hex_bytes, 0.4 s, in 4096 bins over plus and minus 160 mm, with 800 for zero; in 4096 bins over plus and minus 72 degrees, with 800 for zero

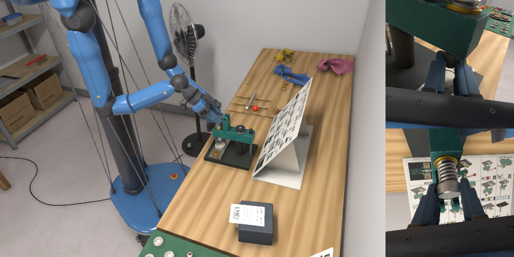R 37 745 1013, 66 75 -10, 16 -1 99, 33. L 37 864 1018, 9 12 -99, -100 0 -9, 18. Base. Camera 1717, -6 61 79, 100 10 0

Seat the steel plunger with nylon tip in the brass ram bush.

800800800800800800FF681D8007FC800800800FFF800800800
